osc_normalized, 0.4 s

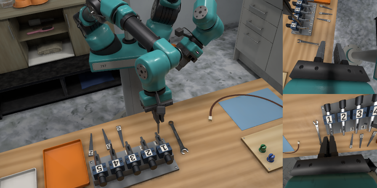R 793 66 184, 17 6 -98, 23 -97 -1, 4. L 570 166 237, 23 -74 -64, -97 -22 -10, 28. Camera 1420 -3 832, -76 2 -65, 9 99 -7

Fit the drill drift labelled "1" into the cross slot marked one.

[0.003, 0.003, -0.030, 0.000, 0.000, 0.000, 0.99, 0.000, 0.000, 0.000, 0.000, 0.000, 0.000, 0.41]
